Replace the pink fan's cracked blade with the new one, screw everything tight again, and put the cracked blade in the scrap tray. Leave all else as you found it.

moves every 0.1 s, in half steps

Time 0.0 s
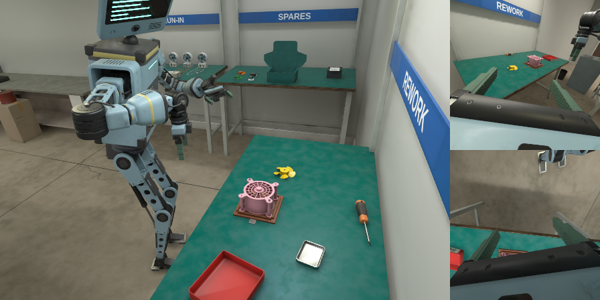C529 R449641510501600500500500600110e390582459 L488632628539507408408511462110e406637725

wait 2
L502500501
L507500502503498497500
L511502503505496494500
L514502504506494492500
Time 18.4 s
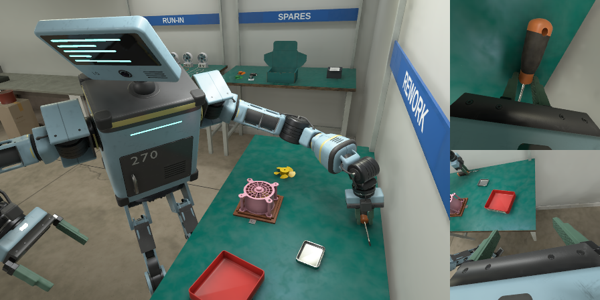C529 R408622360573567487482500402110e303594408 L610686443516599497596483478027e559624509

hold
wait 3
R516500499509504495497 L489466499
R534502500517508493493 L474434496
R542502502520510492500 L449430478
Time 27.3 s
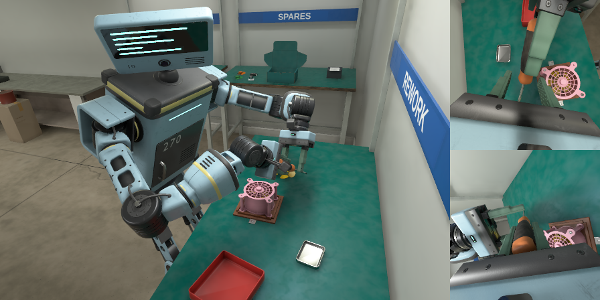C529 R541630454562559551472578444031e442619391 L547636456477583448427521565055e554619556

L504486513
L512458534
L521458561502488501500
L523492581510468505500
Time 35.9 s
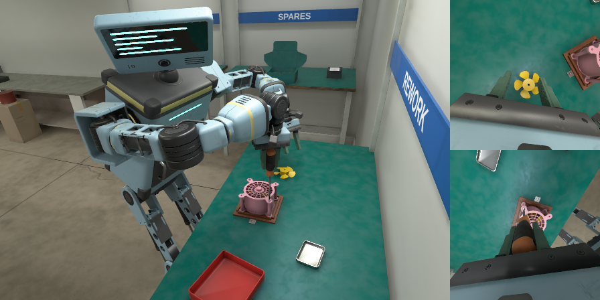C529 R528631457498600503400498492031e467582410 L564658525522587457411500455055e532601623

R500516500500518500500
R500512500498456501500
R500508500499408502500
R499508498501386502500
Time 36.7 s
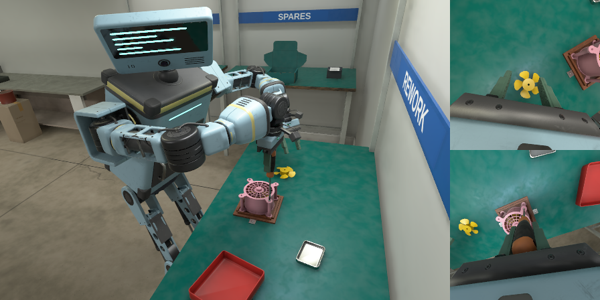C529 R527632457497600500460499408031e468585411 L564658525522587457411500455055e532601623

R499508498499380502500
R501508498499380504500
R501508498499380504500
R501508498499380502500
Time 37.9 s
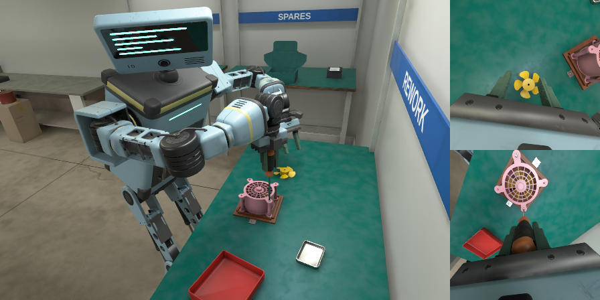C529 R528632457503600499581498559031e467588409 L564658525522587457411500455055e532601623

R502508499501380502500
R500508500501380502500
R500508500500388500500
R500508500500428500500
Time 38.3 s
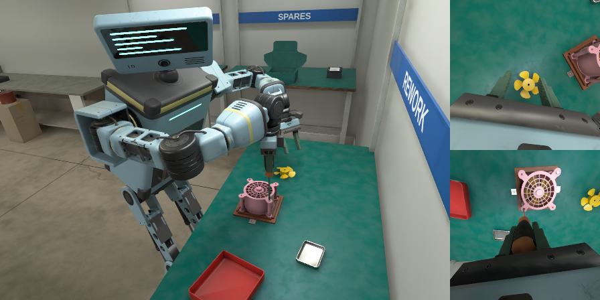C529 R528632457503600502510498600031e467589408 L564658525522587457411500455055e532601623

R500508500500472500500
hold
hold
R502498499500498500500
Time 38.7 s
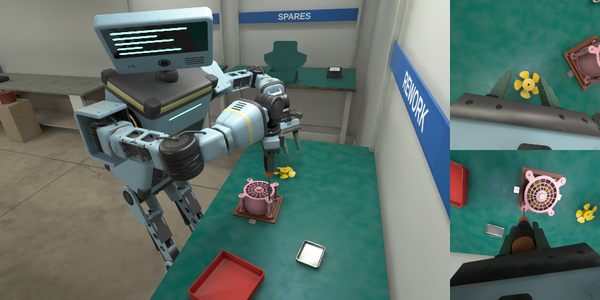C529 R528632457503600502498498600031e467589408 L564658525522587457411500455055e532601623

R502490499500506500500
R500488500500546500500
R500492500499590498500
R500498500499612498500e501486504
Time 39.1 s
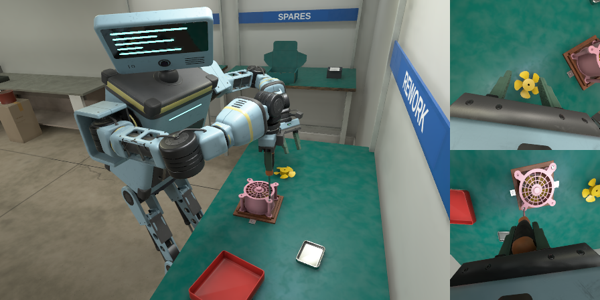C529 R528630456504600500541498591031e467588409 L564658525522587457411500455055e532601623

R500500500499618498500
R499500498499618498500
R499500498501618498500
R498500499501618498500
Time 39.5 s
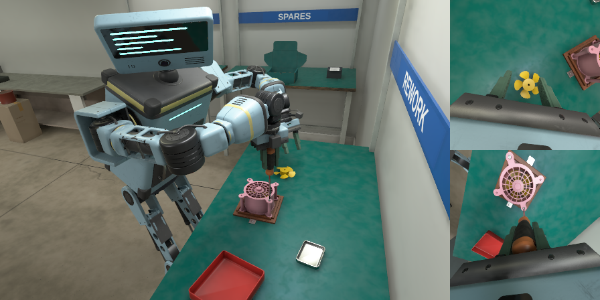C529 R528630456503600498596498528031e467586410 L564658525522587457411500455055e532601623

R498500501499618498500
R500500500499616498500
R500500500501618498500
R498500499501618498500
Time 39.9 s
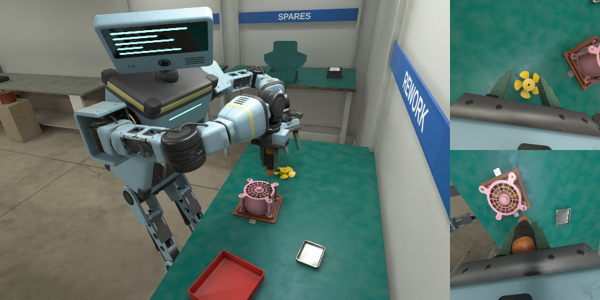C529 R528631456500600497583498444031e468585411 L564658525522587457411500455055e532601623

R498500501499618498500e501488504
R498500501499618498500
R501500502501618498500
R500500500501616498500
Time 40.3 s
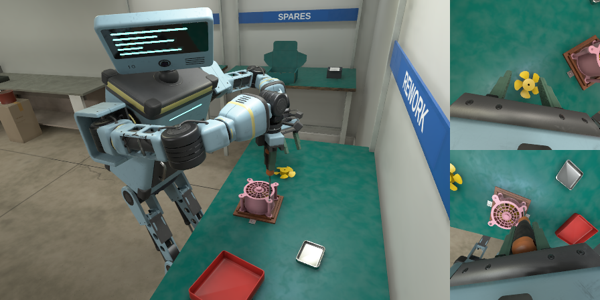C529 R528631457497600498511498401031e468583411 L564658525522587457411500455055e532601623

R500500500500616500500
R500500500500618500500
R501500502499618498500
R501500502499618498500
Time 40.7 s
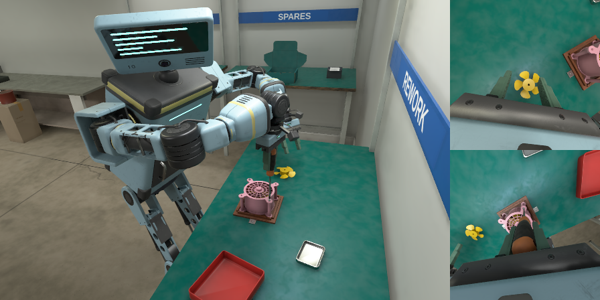C529 R528631457496600501432498427031e468583411 L564658525522587457411500455055e532601623

R501500502499618498500
R500500500499618498500e492486494
R500502500499610498500
R500508500502570499500
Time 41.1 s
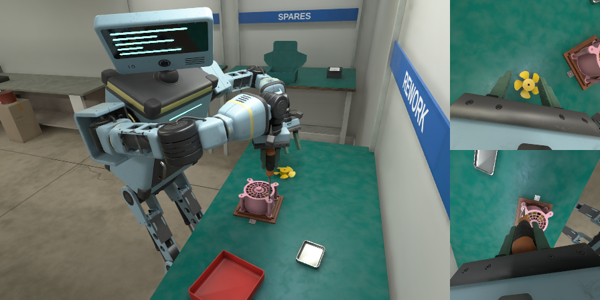C529 R528631457498600503400498499031e467580410 L564658525522587457411500455055e532601623

R500516500500518500500
R500512500500456500500
R500508500501408502500
R500508500501386502500
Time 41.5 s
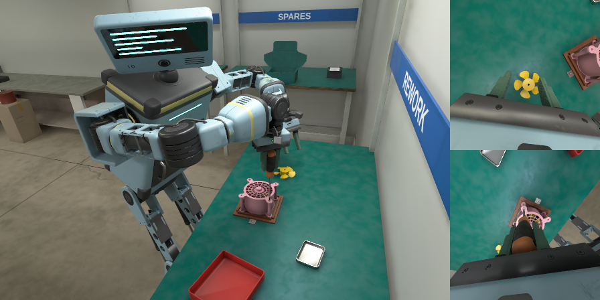C529 R528632457497600502408498461031e467582410 L564658525522587457411500455055e532601623

R499508498501380502500
R499508498501380502500
R499508498501380502500
R500508500499380502500
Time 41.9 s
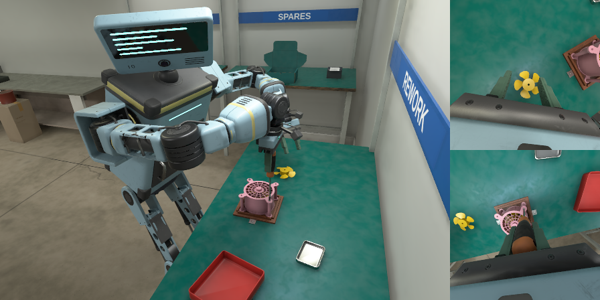C529 R527632457497600500470499405031e468583411 L564658525522587457411500455055e532601623

R500508500499378502500
R499506498501380502500
R499506498501380502500
R501506498501380502500
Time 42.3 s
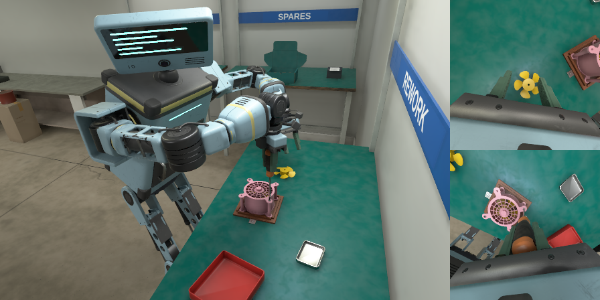C529 R528632456499600497554498416031e468585411 L564658525522587457411500455055e532601623

R502506499499380502500
R502506499499380502500
R502506499499380502500
R502506499501380502500
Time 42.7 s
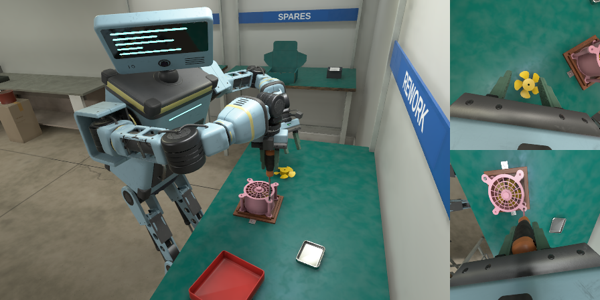C529 R528632456501600496599498487031e468586410 L564658525522587457411500455055e532601623

R502506499501380502500
R502506499501380502500
R502506499501380502500
R501506502499380502500
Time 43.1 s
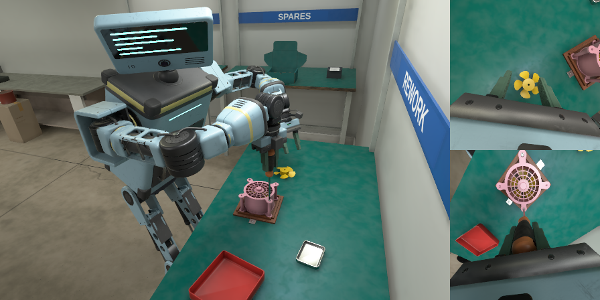C529 R528632456503600499574498567031e467587409 L564658525522587457411500455055e532601623

R501506502499380502500
R501506502501380502500
R500506500501388502500
R500506500500428500500
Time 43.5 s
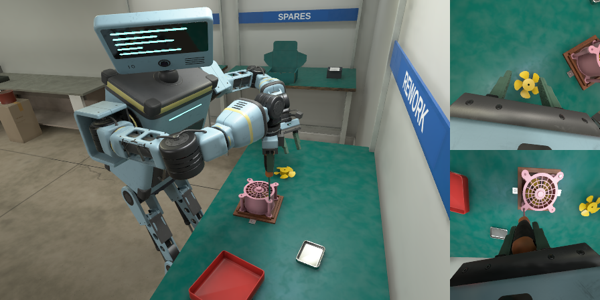C529 R528632457503600502503498600031e467588409 L564658525522587457411500455055e532601623

R500508500500472500500
hold
hold
R500498500
R502490499500506500500
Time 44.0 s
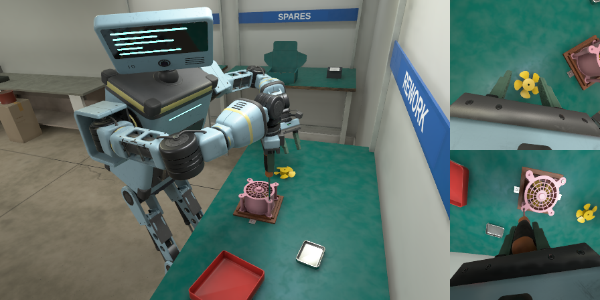C529 R528632457503600502498498600031e467589409 L564658525522587457411500455055e532601623

R502488499500546500500e499484502
R500492500499590498500
R500496500499612498500
R499500498501618498500
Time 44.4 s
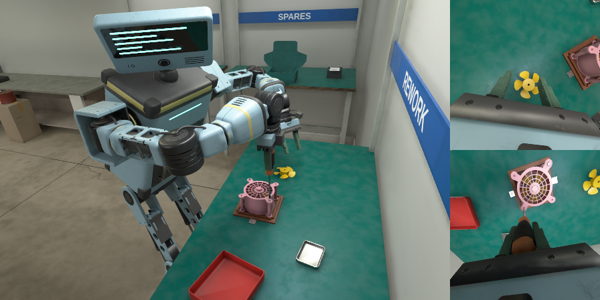C529 R528630457504600500550499587031e467586409 L564658525522587457411500455055e532601623

R499500498501618498500
R499500498499618498500
R498500501499618498500
R498500501499618498500
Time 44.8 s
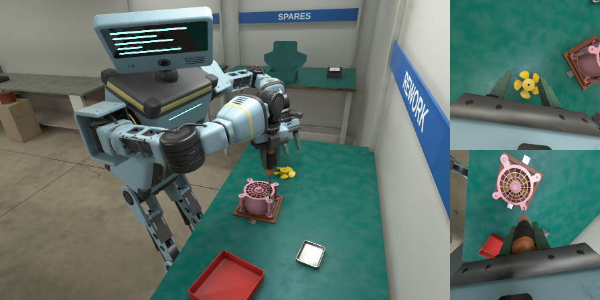C529 R528630456502600497599498517031e468585410 L564658525522587457411500455055e532601623

R498500499501618498500e504488505
R499500498501618498500
R500498500499618498500
R498500501499616498500
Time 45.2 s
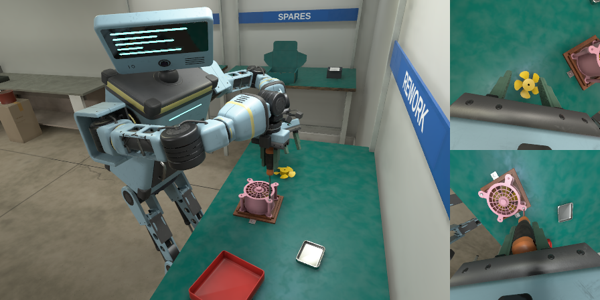C529 R528630456499600496576498436031e468583411 L564658525522587457411500455055e532601623

R498500501499616498500
R500500500501618498500
R501500502501618498500
R499500502499618498500
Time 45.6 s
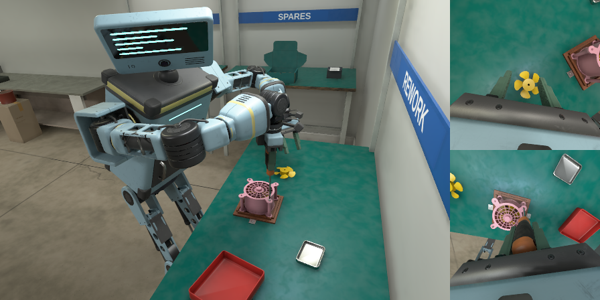C529 R528630457497600499501499400031e468582411 L564658525522587457411500455055e532601623

R501500502499618498500e498488501
R501500502499618498500
R500500500501618498500
R500500500501618498500
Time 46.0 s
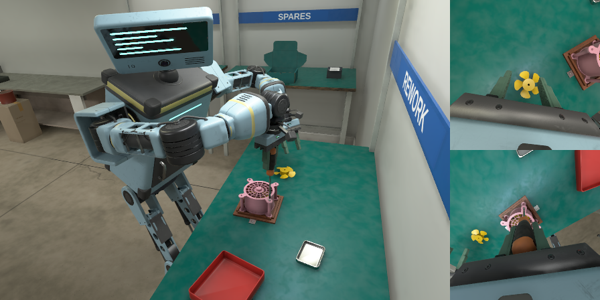C529 R528631457497600501424499435031e467580411 L564658525522587457411500455055e532601623

R500500500500618500500
R502500499500610500500
R502508499499570498500
R500516500500516500500
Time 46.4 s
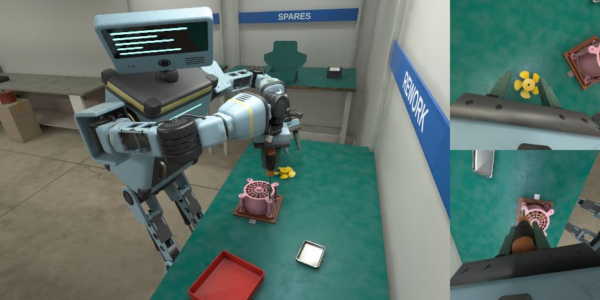C529 R528631457498600503400498502031e467579410 L564658525522587457411500455055e532601623

R498514501501456502500
R500506500501408502500
R500506500501386502500
R499506498501380502500
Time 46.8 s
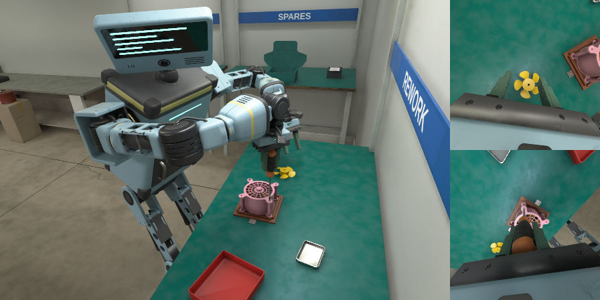C529 R528632457497600502413498451031e468581411 L564658525522587457411500455055e532601623

R498506499501380502500
R499506498501380502500
R499506498499380502500
R499506498499380502500
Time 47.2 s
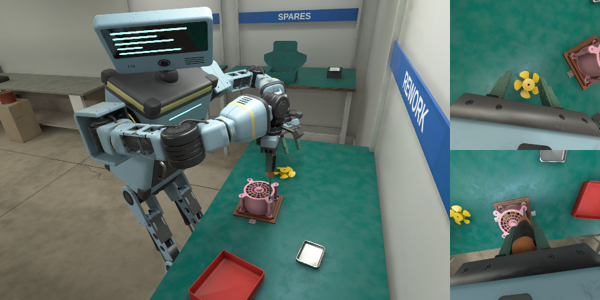C529 R528632457496600499481498402031e468583411 L564658525522587457411500455055e532601623

R499506498501380502500e499504498
R501506498501380502500
R502506499499380502500
R502506499499380502500
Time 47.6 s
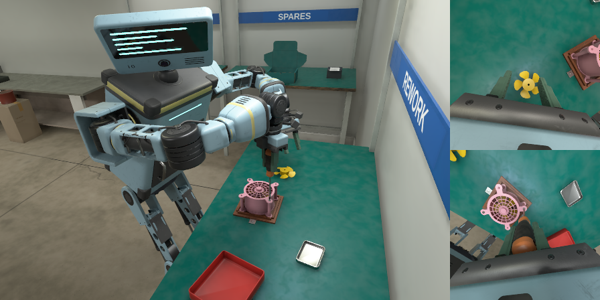C529 R528632456498600497563498422031e468583411 L564658525522587457411500455055e532601623

R502506499499380502500
R502506499501380502500
R502506499501380502500
R502506499501380502500
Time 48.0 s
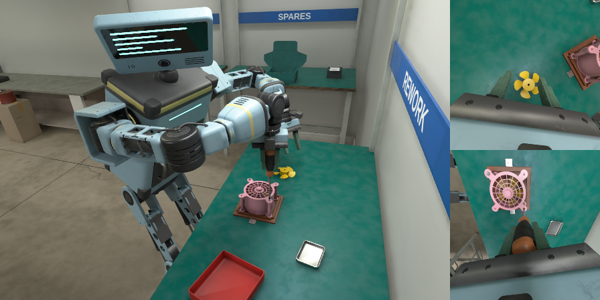C529 R528632456501600496600499498031e468585410 L564658525522587457411500455055e532601623

R502506499501380502500
R502506499501380502500
R501506502501380502500
R501506502501380502500
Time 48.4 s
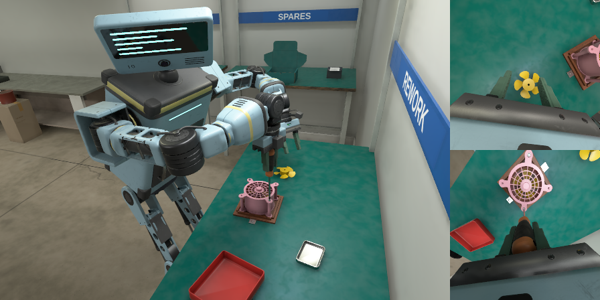C529 R528632456503600499566499575031e467586409 L564658525522587457411500455055e532601623

R501506502501380502500
R501506502501388502500
R501506502500428500500
hold
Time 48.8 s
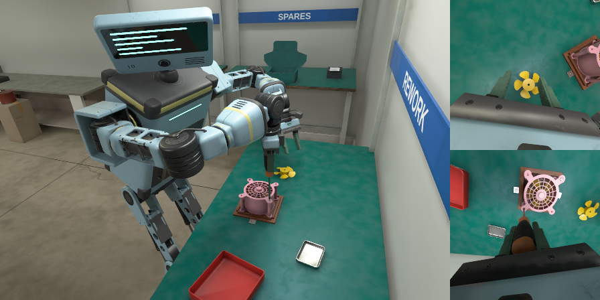C529 R528632457503600501499499600031e467588409 L564658525522587457411500455055e532601623

hold
hold
R502496499
R502488499502506499500
R500486500502546499500
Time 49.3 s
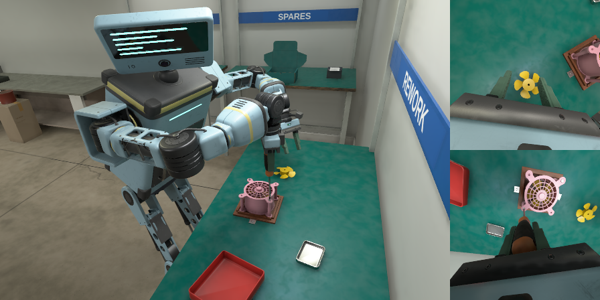C529 R528631457503600502499498600031e467587409 L564658525522587457411500455055e532601623

R499492498499590498500e498486501
R499498498499612498500e501484504
R500500500499618498500
R500500500499618498500
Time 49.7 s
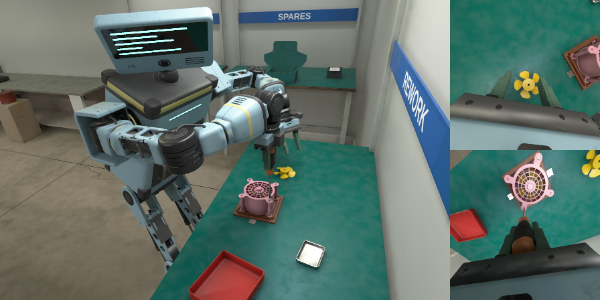C529 R528630456504600499568498573031e467585409 L564658525522587457411500455055e532601623

R500500500501618498500
R498500499501618498500
R498500499501618498500
R500500500499618498500
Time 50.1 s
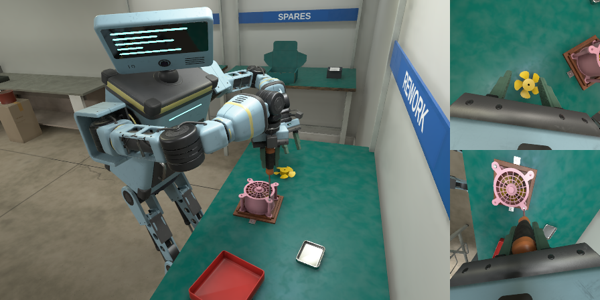C529 R528630456502600497600498495031e468584410 L564658525522587457411500455055e532601623

R500500500499616498500e502490506
R498500501499616498500
R498500501501618498500
R498500501501618498500
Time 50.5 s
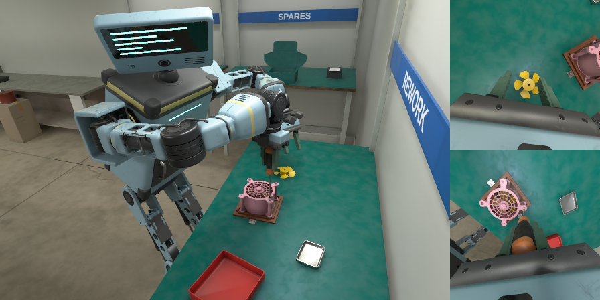C529 R528630457498600497561498421031e468582411 L564658525522587457411500455055e532601623

R500498500499618498500
R500500500499618498500e499486502
R501500502499618498500
R501500502501618498500
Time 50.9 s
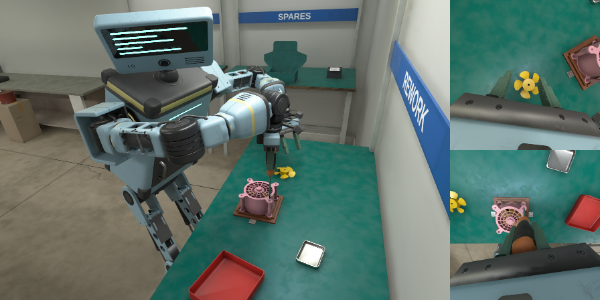C529 R528630457496600499479498402031e468580412 L564658525522587457411500455055e532601623

R500500500501616498500
R500500500501616498500
R500500500500618500500
R500500500500618500500
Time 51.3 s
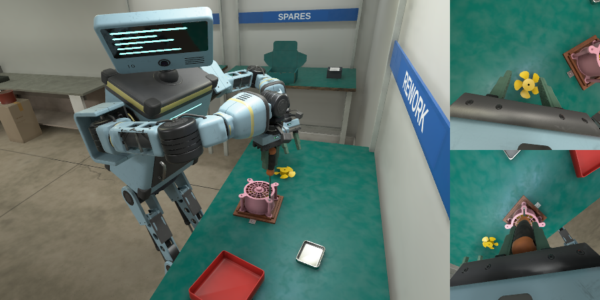C529 R528630457497600502412498453031e467579411 L564658525522587457411500455055e532601623

R501500502499610498500
R500508500499570498500e495488497
R500516500500518500500
R500512500501456502500
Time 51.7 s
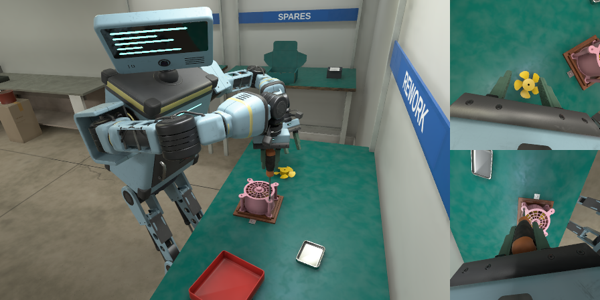C529 R528632457498600503400498502031e466577410 L564658525522587457411500455055e532601623

R500506500501408502500
R500504500501386502500
R499504498501380502500
R499504498501380502500
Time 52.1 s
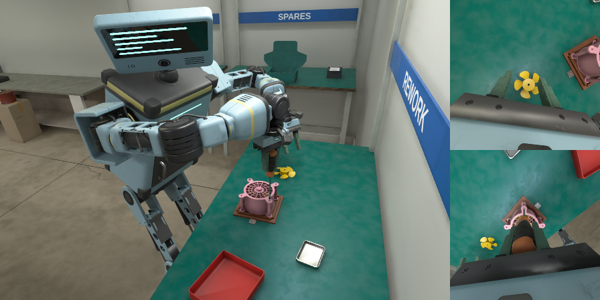C529 R528632457496600501425498433031e467579411 L564658525522587457411500455055e532601623

R499504498501380502500
R500504500501380502500
R500504500499380502500
R500504500499380502500
